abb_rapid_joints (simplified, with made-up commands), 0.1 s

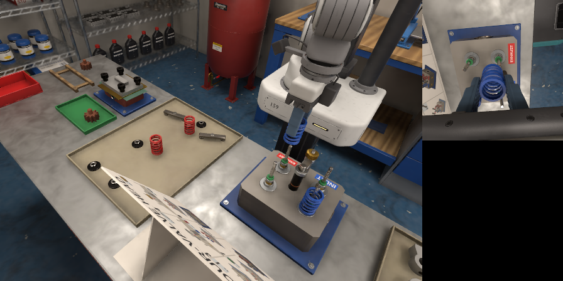R joints -17 4 133 -1 42 108, 390 100 239, 0 -1 -100, -100 1 0, 35. Torso joints 544. Base. Camera 841 207 570, -59 -44 -68, -64 77 6
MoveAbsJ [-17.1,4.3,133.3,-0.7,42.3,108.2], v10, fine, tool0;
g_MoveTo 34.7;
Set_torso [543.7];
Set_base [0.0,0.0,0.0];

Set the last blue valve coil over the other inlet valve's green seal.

MoveAbsJ [-26.4,6.7,131.1,0.8,42.1,116.4], v400, fine, tool0;
g_MoveTo 0.0;
